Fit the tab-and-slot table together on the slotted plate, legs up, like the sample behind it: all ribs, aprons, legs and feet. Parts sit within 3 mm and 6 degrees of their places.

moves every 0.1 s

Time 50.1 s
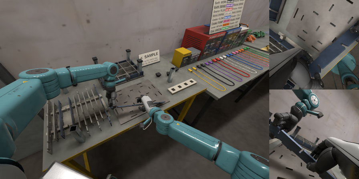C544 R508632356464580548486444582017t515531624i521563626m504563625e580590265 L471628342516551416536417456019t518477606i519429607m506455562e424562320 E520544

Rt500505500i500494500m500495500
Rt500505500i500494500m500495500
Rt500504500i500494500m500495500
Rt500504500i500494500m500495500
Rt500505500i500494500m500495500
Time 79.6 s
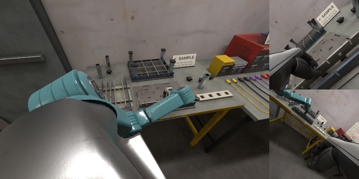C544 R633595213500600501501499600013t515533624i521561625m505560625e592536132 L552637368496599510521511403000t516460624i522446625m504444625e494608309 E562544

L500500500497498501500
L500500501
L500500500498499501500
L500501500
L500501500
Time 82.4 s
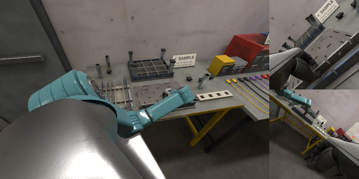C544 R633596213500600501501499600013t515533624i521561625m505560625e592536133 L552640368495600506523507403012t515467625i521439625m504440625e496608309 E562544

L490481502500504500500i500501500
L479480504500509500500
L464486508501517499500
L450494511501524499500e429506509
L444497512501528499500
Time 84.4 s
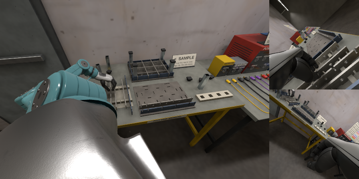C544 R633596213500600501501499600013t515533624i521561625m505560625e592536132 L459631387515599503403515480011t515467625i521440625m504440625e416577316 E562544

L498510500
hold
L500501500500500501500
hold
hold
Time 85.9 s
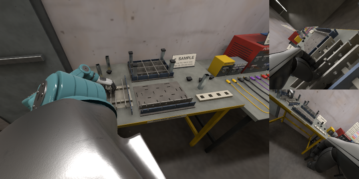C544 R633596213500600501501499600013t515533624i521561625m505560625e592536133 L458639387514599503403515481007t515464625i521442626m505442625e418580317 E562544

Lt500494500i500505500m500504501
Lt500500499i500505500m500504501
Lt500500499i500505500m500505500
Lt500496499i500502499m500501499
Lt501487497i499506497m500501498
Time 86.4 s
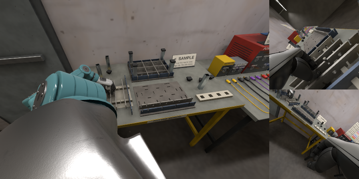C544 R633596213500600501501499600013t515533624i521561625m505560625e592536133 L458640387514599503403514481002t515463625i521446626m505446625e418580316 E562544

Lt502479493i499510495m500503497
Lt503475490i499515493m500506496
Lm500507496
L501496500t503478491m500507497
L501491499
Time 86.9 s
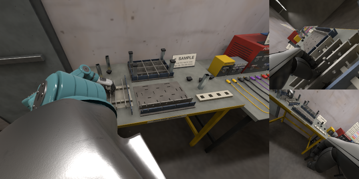C544 R633596213500600501501499600013t515533624i521561625m505560625e592536132 L458640387513599503403513481000t516460625i523446625m504445625e418580316 E562544

L501481500
L500472500
L501462500
L504457501e490483502
L521465506500496500500e495486506
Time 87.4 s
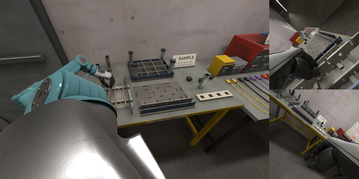C544 R633595213500600501501499600013t515533624i521561625m505560625e592536133 L459623387513599503403513480000t516461625i523447625m504445625e414575315 E562544

L539479511500492500500e502492512
L551489514500490499500e508496517
L554493515500489499500e511496520
L555494515500489500500e513494522
L555495513500489500500e515490526
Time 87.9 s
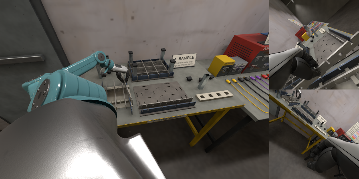C544 R633595213500600501501499600013t515533624i521561625m505560625e592536132 L485619395512599505408513463000t516461625i523447625m504445625e418571325 E562544

L555495509501489499500
L553494506501488499500
L543495502501485500500
L532495500500482500500
L526496498500481499500
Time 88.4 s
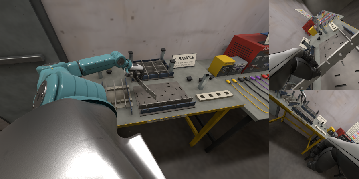C544 R632595213500600501501499600013t515533624i521561625m505560625e592536132 L506618397510599507419512443000t516461625i523447625m504445625e425565336 E562544

L525496498501480499500
L525497497501480500500
L525496497500480500500
L524496496500480499500
L524496495500480499500e525509511
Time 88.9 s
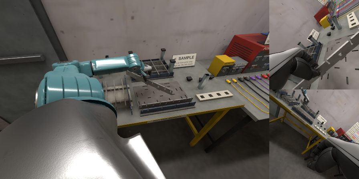C544 R633595213500600501501499600013t515533624i521561625m505560625e592536132 L520617396507599511447513416000t516461625i523447625m504445625e434567343 E562544

L524496494500480500500e530516509
L525496494500481500500
L525496494501481499500
L525495494501481499500
L525495493500481500500
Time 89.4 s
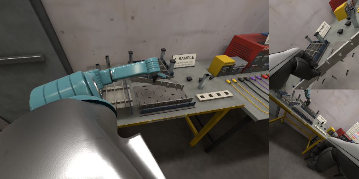C544 R633596213500600501501499600013t515533624i521561625m505560625e592536132 L533616393503599513479513403000t515461625i523447625m504445625e453579345 E562544

L526496493500481500500
L526496493500481500500
L524496493500481500500
L519498494500482500500
L515502496500484500500
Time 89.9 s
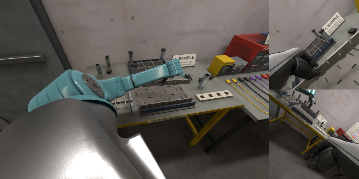C544 R633596213500600501501499600013t515533624i521561625m505560625e592536133 L544616390498599513513513402000t515461625i523447625m504445625e477587343 E562544

L512510497500490500500
L510517497501496500500t503477490i497515493m501508496
L506520497
L502520499
L500519499
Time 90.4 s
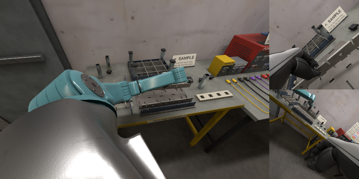C544 R633596213500600501501499600013t515533624i521561625m505560625e592536133 L548625390497599513519514403000t516461625i524447625m505445625e484590339 E562544

L499519500
L500519500
L500518499
L500514499e499502499
L500510500
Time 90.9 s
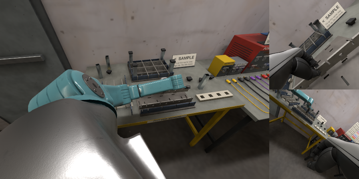C544 R633596213500600501501499600013t515533624i521561625m505560625e592536132 L547635389497599513519514403000t516461625i524447625m505445625e483593337 E562544

L500505500
hold
Li496516493
hold
hold
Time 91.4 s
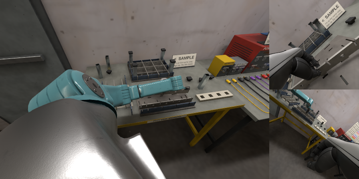C544 R633595213500600501501499600013t515533624i521561625m505560625e592536132 L548636389497599513519514403000t516462625i527450625m505445625e483593336 E562544

Lt503476490i493516492
L500498500499499500500
Lt506475490i495513493
L500499500499498500500i500510495
L500499501498498501500t509475490i502509496
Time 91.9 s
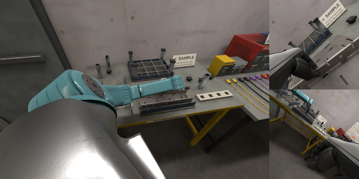C544 R633595213500600501501499600013t515533624i521561625m505560625e592536132 L548637389496599512521512403000t513461625i519447625m505446625e484593336 E562544

L500499501498497501500
L500499500498497501500i500513494
L500500500497497501500t505477490i499515493
L500500500497497501500
L500500500498497501500
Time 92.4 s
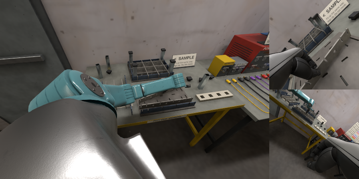C544 R633595213500600501501499600013t515533624i521561625m505560625e592536132 L547637390494600507526508404000t516460625i518445625m505447624e487592336 E562544

L500500500498498501500t503477490i501515494m500505497
L500499501499498501500
hold
L500498500500499500500
hold
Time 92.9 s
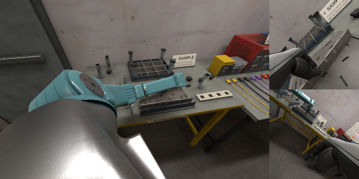C544 R633595213500600501501499600013t515533624i521561625m505560625e592536132 L547638390493600505528507404000t516460625i518445625m505447624e489592336 E562544

hold
Lt502477490
L500498499500501500500
L500498499501502500500
L500498499502502500500
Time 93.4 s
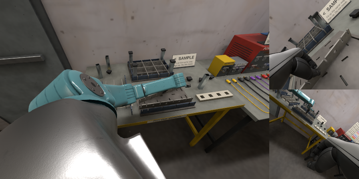C544 R633595213500600501501499600013t515533624i521561625m505560625e592536132 L547638390493600506527507404000t516460625i518445625m505447624e489592336 E562544

L500498499503503499500
L500498499503504498500t501478490i501516493
L500499499503504499500
L500499499503504499500
L501499499503503499500
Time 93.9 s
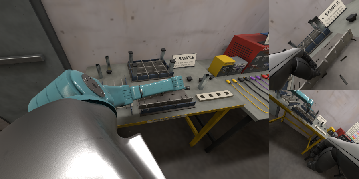C544 R633595213500600501501499600013t515533624i521561625m505560625e592536132 L548638390495599511521512403000t516460624i518445625m505447624e485593336 E562544

L500499499502502499500
L500500499501501499500
L500502500
hold
hold
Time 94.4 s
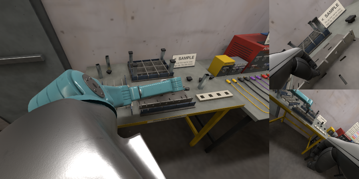C544 R633595213500600501501499600013t515533624i521561625m505560625e592536133 L548639390497599513519513403000t515460624i518446625m505447624e484594336 E562544

L500500499
Lt501478491m500505498
hold
L500501500t500488496i501508497m500502499
Lt501500500i500501500m500500499
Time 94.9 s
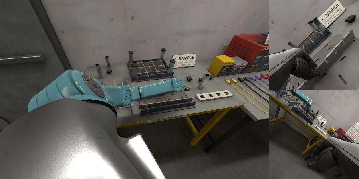C544 R633595213500600501501499600013t515533624i521561625m505560625e592536133 L548639390497599513520513403000t515461625i519445625m504446625e484594336 E562544

Lt500501500i500499500m500499500
Lt500501500i499498500m500498500
Lt500501499m500498500
Lt500502500i500497500m500497500
Lt500503500i500497500
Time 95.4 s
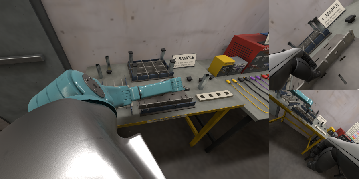C544 R633595213500600501501499600013t515533624i521561625m505560625e592536133 L548639390497599513519513403006t515464624i518442626m504443624e484594336 E562544

hold
Li501499500
Li502500500m500499501
L500500500500499500500
L500500500499498500500i502500500
L499501501497495499500
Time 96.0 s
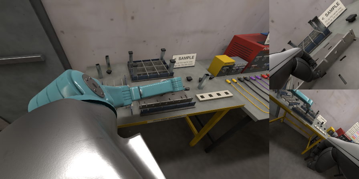C544 R633595213500600501501499600013t515533624i521561625m505560625e592536133 L548639390497599512522512403009t515465625i521441626m504441626e485594336 E562544

L499501502495492498500
L499501502495492498500
L499500502496494499500
L499500501497496500500
hold
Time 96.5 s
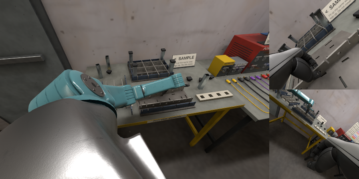C544 R633595213500600501501499600013t515533624i521561625m505560625e592536133 L547639390498600504532505405009t515465625i521440626m504441626e488593335 E562544

hold
hold
Lt500494500i500506500m500505500
hold
Lt500494500i500506500m500506500
Lt500498499i500502499m500501499
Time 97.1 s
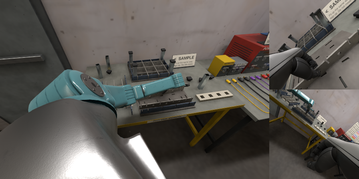C544 R633595213500600501501499600013t515533624i521561625m505560625e592536133 L547639390498600504532505405002t515462625i521445626m504445626e488593336 E562544

Lt501490496i499507497m500503498
Lt502481492i499511495m500506496
Lt503477490i499514494m500508496
hold
L500498500t502479491i499514494
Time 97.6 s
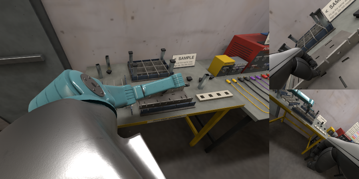C544 R633595213500600501501499600013t515533624i521561625m505560625e592536133 L547639390498600504532505405000t515460624i521446625m504445625e488593335 E562544

L500496500
L500495500
hold
hold
hold
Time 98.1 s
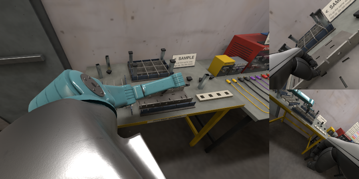C544 R633595213500600501501499600013t515533624i521561625m505560625e592536132 L547639390498600504532505405000t515460624i522446625m504445625e488593335 E562544

hold
hold
hold
L501497500500501499500
L501497500501502499500
